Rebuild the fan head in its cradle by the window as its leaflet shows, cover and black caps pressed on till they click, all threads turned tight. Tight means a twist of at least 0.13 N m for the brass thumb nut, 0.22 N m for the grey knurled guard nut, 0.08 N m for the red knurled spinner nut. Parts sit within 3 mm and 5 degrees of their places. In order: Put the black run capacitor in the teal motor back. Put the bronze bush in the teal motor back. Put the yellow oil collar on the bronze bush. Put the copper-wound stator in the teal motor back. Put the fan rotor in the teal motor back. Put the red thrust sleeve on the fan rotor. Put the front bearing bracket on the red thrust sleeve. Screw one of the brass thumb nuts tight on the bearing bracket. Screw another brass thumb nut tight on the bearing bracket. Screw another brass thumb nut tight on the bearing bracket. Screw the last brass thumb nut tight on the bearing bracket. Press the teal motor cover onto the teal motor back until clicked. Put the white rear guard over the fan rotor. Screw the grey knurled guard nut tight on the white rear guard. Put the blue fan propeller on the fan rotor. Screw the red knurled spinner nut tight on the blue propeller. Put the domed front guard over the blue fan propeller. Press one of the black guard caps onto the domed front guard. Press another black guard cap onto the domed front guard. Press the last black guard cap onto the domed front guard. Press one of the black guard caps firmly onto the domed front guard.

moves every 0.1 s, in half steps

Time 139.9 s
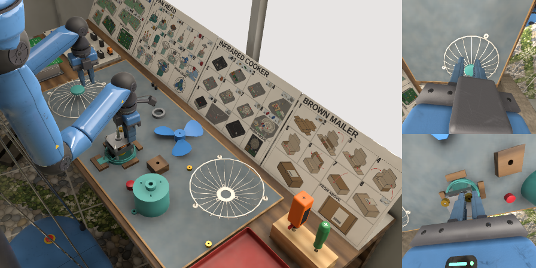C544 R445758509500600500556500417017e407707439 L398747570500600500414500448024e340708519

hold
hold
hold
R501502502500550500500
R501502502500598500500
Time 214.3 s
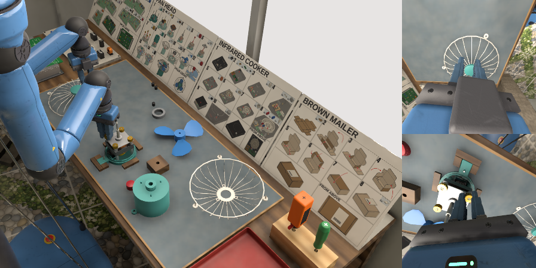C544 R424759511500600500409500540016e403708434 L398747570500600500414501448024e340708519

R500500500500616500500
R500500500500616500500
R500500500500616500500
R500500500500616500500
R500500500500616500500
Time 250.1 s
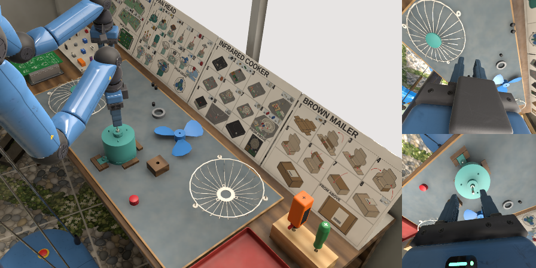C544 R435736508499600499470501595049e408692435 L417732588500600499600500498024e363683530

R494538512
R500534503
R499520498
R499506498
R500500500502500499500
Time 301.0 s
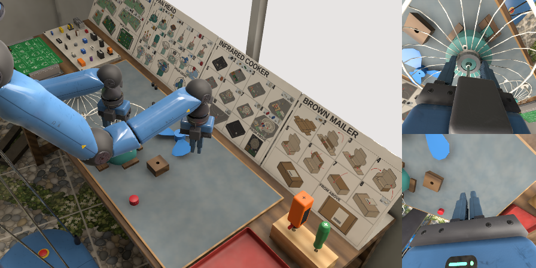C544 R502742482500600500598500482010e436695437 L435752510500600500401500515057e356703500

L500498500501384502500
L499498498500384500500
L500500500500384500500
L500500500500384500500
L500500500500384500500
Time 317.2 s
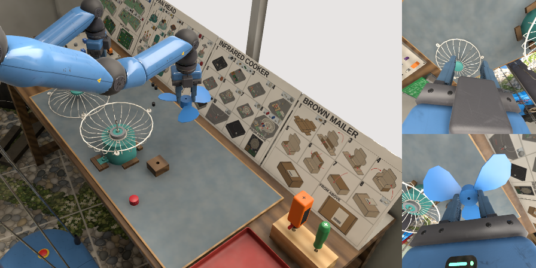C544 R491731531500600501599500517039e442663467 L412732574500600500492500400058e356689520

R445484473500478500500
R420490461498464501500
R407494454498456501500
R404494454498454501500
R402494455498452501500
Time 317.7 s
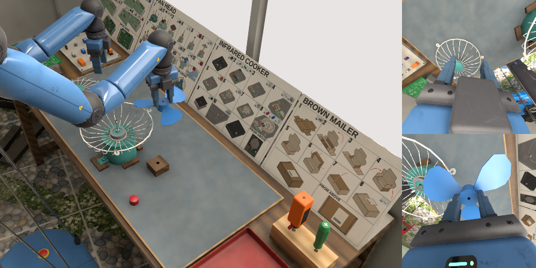C544 R470728521500600501588499548039e427681454 L412731574500600500492500400058e356689520

R402496455498452501500
R404498454498452501500
R407496454498454501500
R419498460498462501500
R437504469498472501500
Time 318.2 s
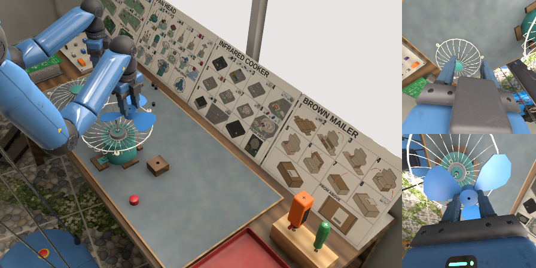C544 R445727509500600500560499580039e412691439 L412731574500600500492500400058e356689520

R461514483500484500500
R481520492
R495514497
hold
hold
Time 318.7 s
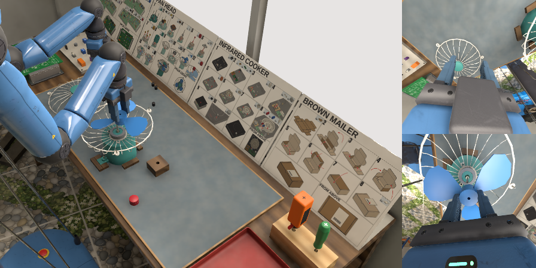C544 R440730507500600500554500584039e409692435 L412731574500600500492500400058e356689520

hold
hold
R497500503
R495500504
R493500503
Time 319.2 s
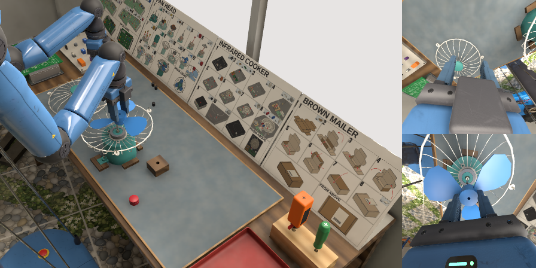C544 R439731507500600500555500584039e409692435 L412731574500600500492500400058e356689520

R491500505
R489500506
R489498506
R491498505498500501500
R491500505
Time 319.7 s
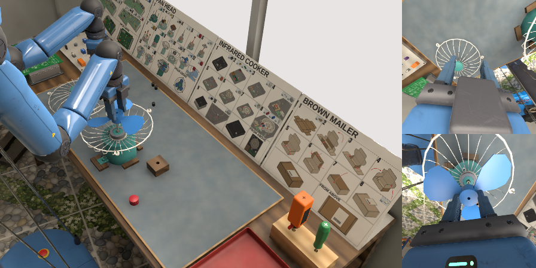C544 R436731509500600500555500584039e409692436 L412731574500600500492500400058e356689520

R491500505
R491502505
R494504505
R497506503
R499508498
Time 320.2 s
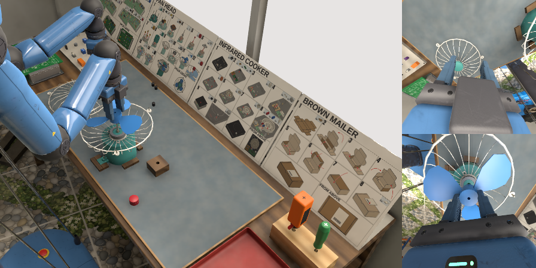C544 R435732510500600500555501584039e409692437 L412731574500600500492500400058e356689520

R499510498
R500510500
R500510500
R500510500
R500510500
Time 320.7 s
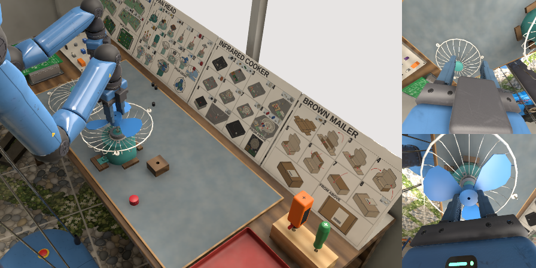C544 R435735510500600500555501584039e408692436 L412731574500600500492500400058e356689520

R500506500500504500500
R500502500500510500500
R499500498502516499500
R499500498502520499500
R500500500500526500500
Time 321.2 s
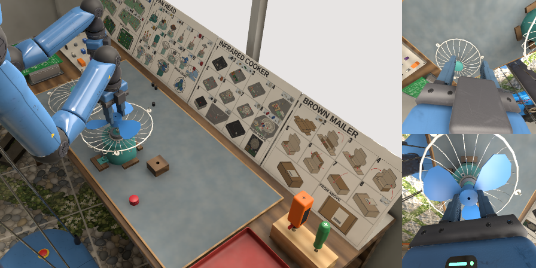C544 R435736510500600500566500575039e408692436 L412731574500600500492500400058e356689520

R500500500500530500500
R500500500500530500500
R500500500500530500500
R500500500500530500500
R499500498500530500500
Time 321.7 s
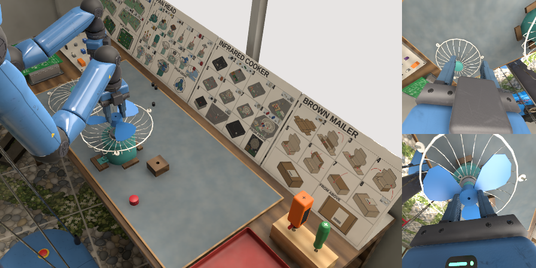C544 R435736510500600500585500553039e408692436 L412731574500600500492500400058e356689520

R499502498500530500500
R500502500500530500500
R500502500500530500500
R500502500500530500500
R500502500500526500500
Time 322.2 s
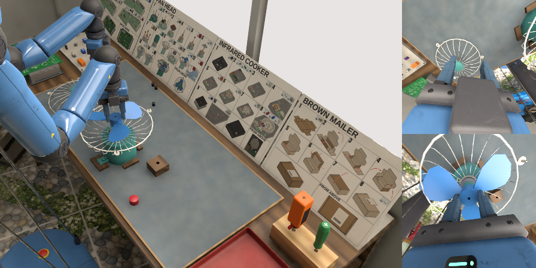C544 R435736510500600500596500527039e408692436 L412731573500600500492500400058e356689520

R500502500500522500500
R499504498500518500500
R499506498500512500500
R500510500500506500500
R500514500
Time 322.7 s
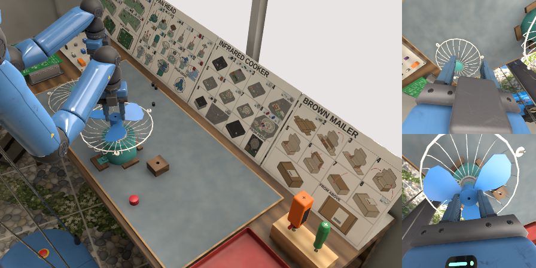C544 R435737510500600500599500515039e408692436 L412731573500600500492500400058e356689520

R502518499
R500510500
R500508500
R499508498500500500500
R499508498
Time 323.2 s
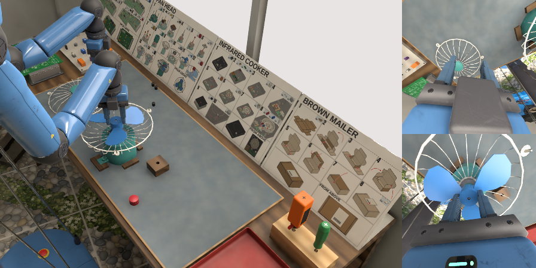C544 R435740510500600500599500515039e408692435 L412731574500600500492500400058e356689520

R500510500
R500510500
R500510500
R500508500
R500504500
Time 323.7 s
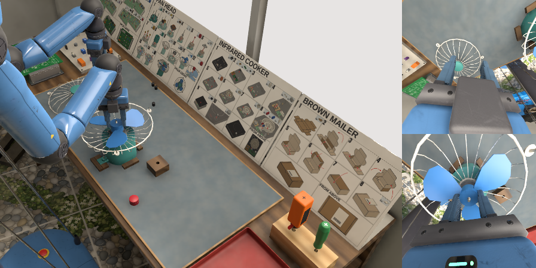C544 R435743510500600500599500515039e408693435 L412731574500600500492500400058e356689520

hold
hold
R500500500500500500511
hold
hold
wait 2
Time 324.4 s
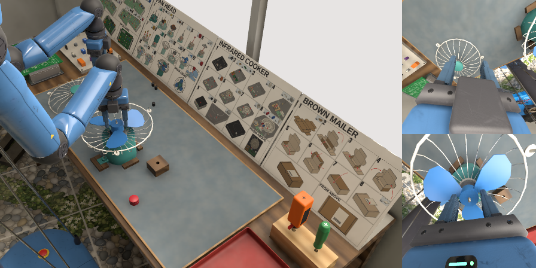C544 R435743510500600500599500515050e408693435 L412731574500600500492500400058e356689520

hold
R499496498
R500478497
R502460496500498500500
R504462486500488500500
R509474472500472500494
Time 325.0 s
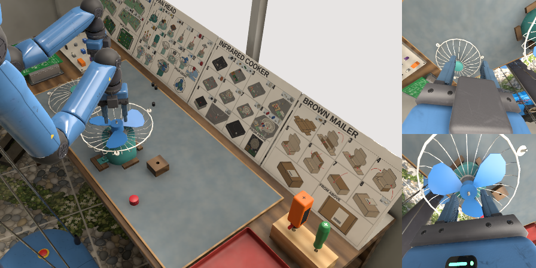C544 R435737508500600500598500519050e408693434 L412731574500600500492500400058e356689520

R513488462500446500500
R515496457500422500500
R516500456498412501500
R516502456498410501500
R516502456499412498500
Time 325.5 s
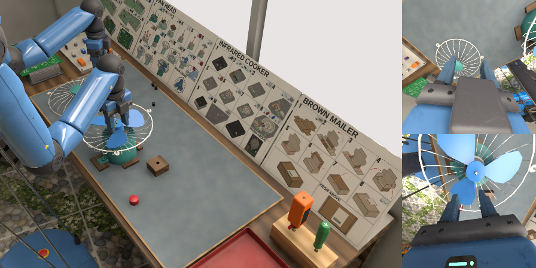C544 R439735497499600500563500578044e406694426 L412731573500600500492500400058e356689520

R515500457499412498500
R515500455500410500500
R515500455500410500500
R516500456500410500500
R516500456500410500500
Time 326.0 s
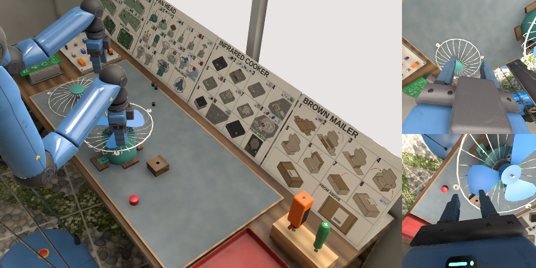C544 R443735485500600500482500598044e403695418 L412731573500600500492500400058e356689520

R515500455500410500500
R515502455499410498500
R516504456499412498500
R515506457500414500500
R513520459500424500500
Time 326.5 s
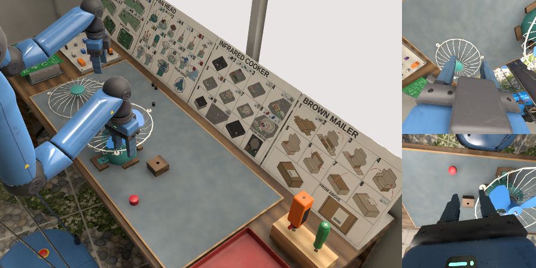C544 R448736472500600501414499552044e399696411 L412731574500600500492500400058e356689520

R514538460499434498500
R514564460499434498500
R514584460500430500500
R513592462500430500500
R512590464499432498500
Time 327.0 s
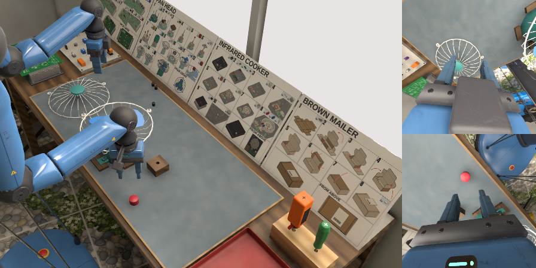C544 R451755461499600500401499489044e393695407 L412731573500600500492500400058e356689520

R509568472499448498500
R506542482502466499500
R502520490502482499500
hold
R500500500
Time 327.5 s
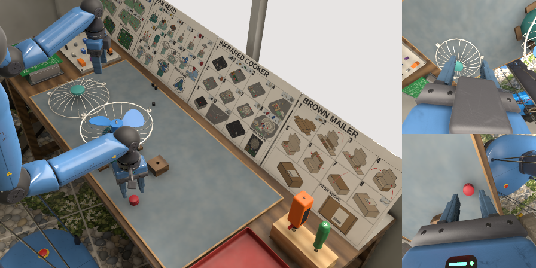C544 R453766457500600500408500460044e392695406 L412731574500600500492500400058e356689520

hold
R500502500
R501512502499502498500
R503524500
R502534499
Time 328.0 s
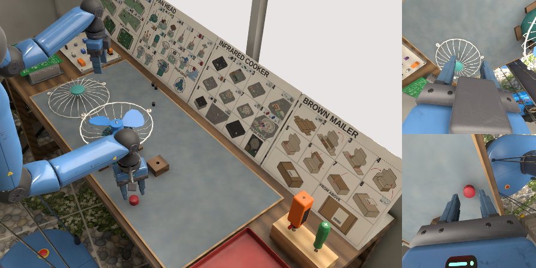C544 R453770457500600500408500461044e393695407 L412731574500600500492500400058e356689520

R500538500
R500532500
R499522498
R499512498
hold
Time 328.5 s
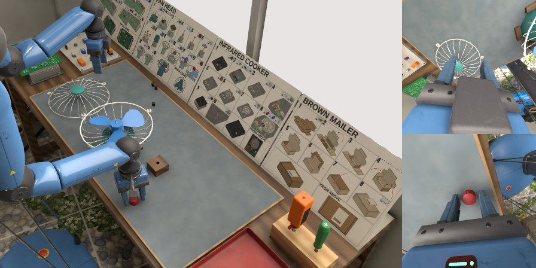C544 R453776457500600500408500461044e394695408 L412731574500600500492500400058e356689520

hold
R500500500500500500460
R500500500500500500460
R500500500500500500460
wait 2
R500498500500500500470
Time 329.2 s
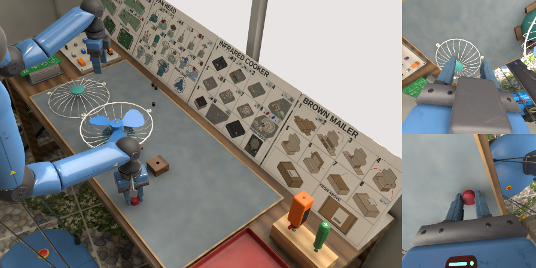C544 R453776457500600500408500461028e394695408 L412731574500600500492500400058e356689520

hold
hold
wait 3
R497472503 L505502471500504490460
R496444508500496500500 L510504438500510477460
R492424522500480500500 L511504414498514468460
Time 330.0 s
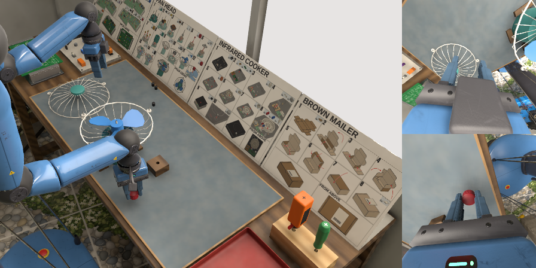C544 R453768458501600500409500458028e393695407 L414732565511599499487500401041e351692514

R485414535500464500500 L515502401494516464460
R484412544500452500500 L517502394493516462467
R484412547500448503500 L517504394493516462500
R485412548500446503500 L517504394490516462500
R484416551500446500500 L517502394488516463500
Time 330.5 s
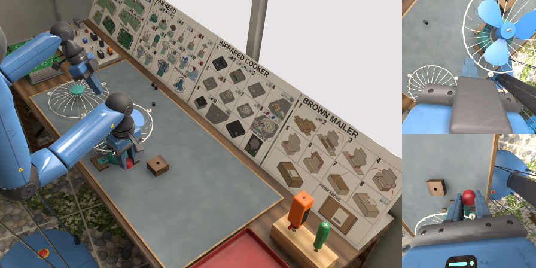C544 R448744471501600500438500422028e397696409 L418733535543589488472500404000e332696496

R482428551500446500500 L514502396490516465500
R480442555500444503500 L513504405489514468500
R477462564500432503500 L508514430492510478500
R475482571500422500500 L505526458496506488500
R476492576500418500500 L503534482
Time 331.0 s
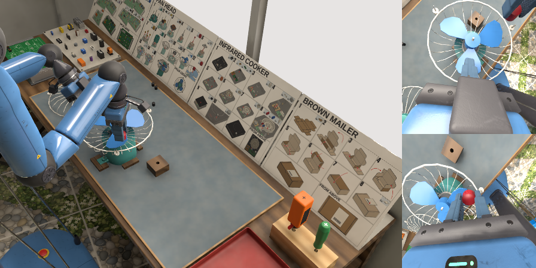C544 R442732488501600500498500400028e404695420 L420737516559578477463501407000e318694488

R475492577501416502500 L501534494
R473492575501416502500 L500520500
R474494573501420502500 L500506500
R478498562501436502500
R484502547502454499500
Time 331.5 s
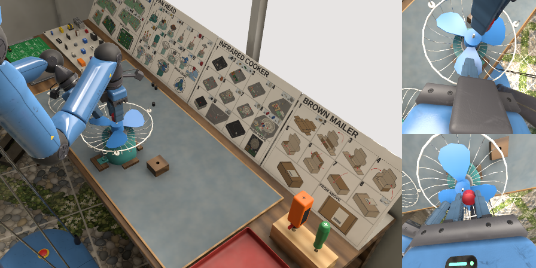C544 R436731507500600499563500423028e408693434 L420741516559578477463501407000e318694487

R490510529502476499500
R494516512
R498512504
R500504500
hold
hold
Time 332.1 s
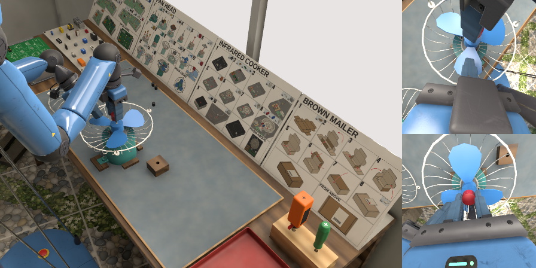C544 R435734510500600500568500427028e408692436 L420741516559578477463501407000e318694487

R500500500
R500504500
R500508500
R499508498
R499508498
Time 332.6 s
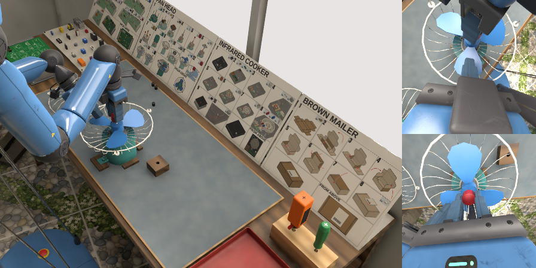C544 R435736510500600500568500427028e408692436 L420741516559578477463501407000e318694487

R500508500
R500508500
R500508500
R500508500
R500508500
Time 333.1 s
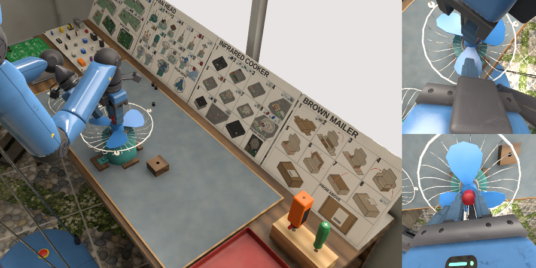C544 R435738510500600500568500427028e408692436 L420741516559578477463501407000e318694487

R500506500
hold
hold
hold
L500504500
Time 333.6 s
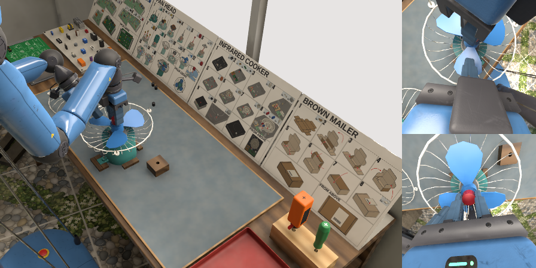C544 R435739510500600500568500427028e408692436 L420741516559578477463501407000e318694487

L500508500
L500508500
L500506500
hold
L500502500
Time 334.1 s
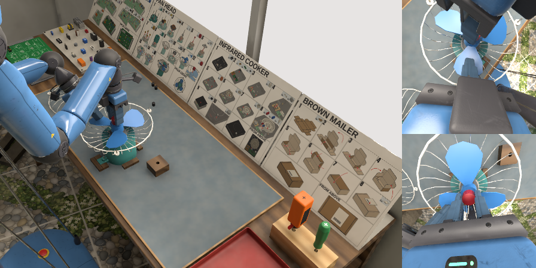C544 R435739510500600500568500427028e408692436 L420743516559578477463501407000e318694487

L500502500
L500502500
L500502500
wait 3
L500504500
hold
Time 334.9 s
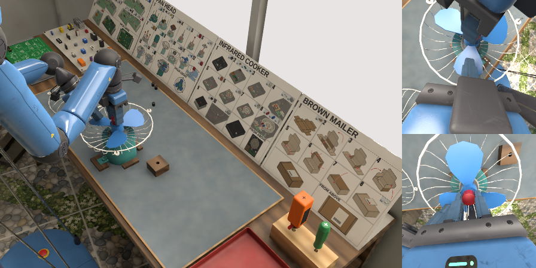C544 R435739510500600500568500427028e408692436 L420743516559578477463501407000e318694487

hold
L500504500
hold
hold
L502504499
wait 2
R502502499501548502500
R502502499501598502500
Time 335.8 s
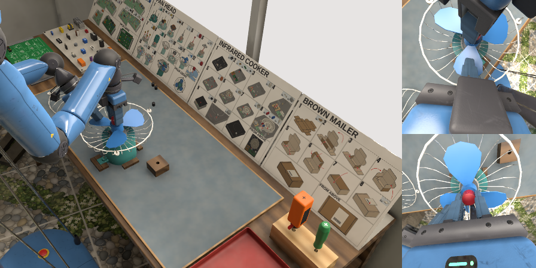C544 R435739510500600500557500418028e408692435 L420743516559577477463501407000e318694487

R503502500501616502500 L500506500
R501502502498616501500
R501502502498616501500 L500504500
R502502499500616500500
R502502499501616502500
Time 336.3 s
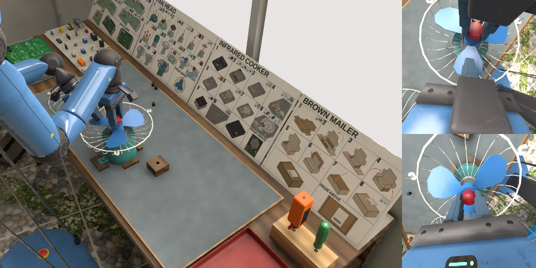C544 R435739510500600500452500413028e408692436 L420743516559577477463501407000e318694487

R502502499501616502500 L502506499
R502502499500616500500
R502502499500616500500
R501502502498616501500
R501502502498616501500
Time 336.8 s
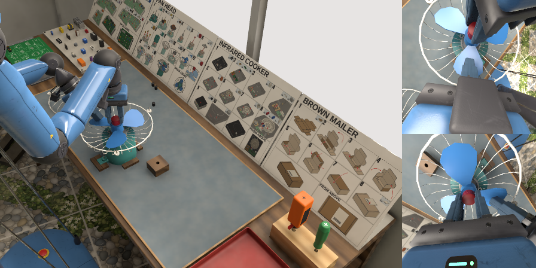C544 R435739510500600500400500505028e408692435 L420743516559577477463501407000e318694487

R502502499498616501500
R502502499501616502500
R502502499501616502500
R500502500501616502500
R501502502500616503500
